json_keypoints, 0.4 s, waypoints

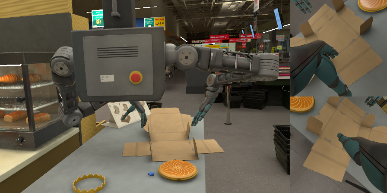R 370 -415 968, 0 -38 -92, 1 92 -38, 28, tips 55 104 74, 26 141 100, 5 153 102, -17 145 97. L 369 23 968, 0 40 -92, 0 92 40, 96, tips 15 12 123, 22 -106 124, 4 -106 125, -13 -107 121. Base. Camera -947 -169 1344, 98 9 -17, 8 -100 -4
{"right": {"points": [370.4, -369.0, 1078.7, 369.7, -437.2, 977.0, 370.0, -392.7, 958.6], "thumb": [55.5, 104.0, 74.5], "index": [26.3, 140.8, 100.4], "middle": [4.5, 153.4, 101.9], "ring": [-17.5, 145.1, 97.2]}, "left": {"points": [368.5, -24.5, 1078.5, 368.7, 76.6, 991.6, 368.5, -29.8, 945.3], "thumb": [15.0, 12.0, 122.8], "index": [21.6, -106.1, 124.1], "middle": [4.5, -106.0, 124.9], "ring": [-12.6, -107.1, 121.1]}, "base": [0.0, 0.0, 0.000]}

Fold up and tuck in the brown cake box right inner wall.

{"right": {"points": [356.4, -295.3, 1048.5, 361.3, -362.3, 946.3, 358.0, -318.1, 928.3], "thumb": [55.6, 103.7, 73.8], "index": [27.2, 143.5, 96.9], "middle": [4.3, 152.9, 102.2], "ring": [-17.5, 144.8, 96.9]}, "left": {"points": [324.0, -32.7, 1079.9, 329.8, 47.3, 980.2, 336.6, -37.3, 952.6], "thumb": [15.1, -6.8, 123.9], "index": [20.8, -88.5, 125.4], "middle": [4.5, -89.1, 124.9], "ring": [-12.6, -89.2, 121.2]}, "base": [-0.1, 0.0, 0.000]}
